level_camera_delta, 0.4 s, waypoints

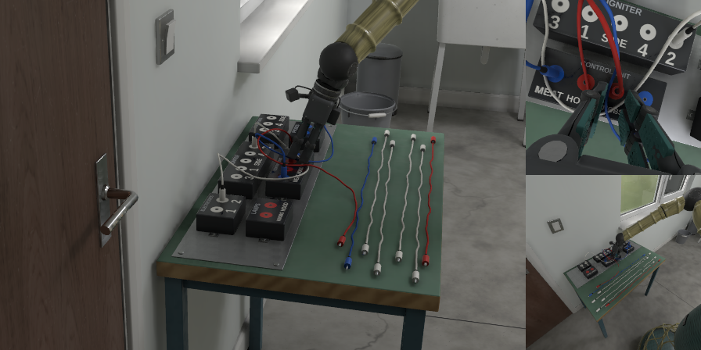R 105 730 1808, -32 95 3, 20 4 98, 28. Camera 802, 1 40 92, 100 -2 0

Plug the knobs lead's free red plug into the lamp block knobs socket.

R525396483486512490500
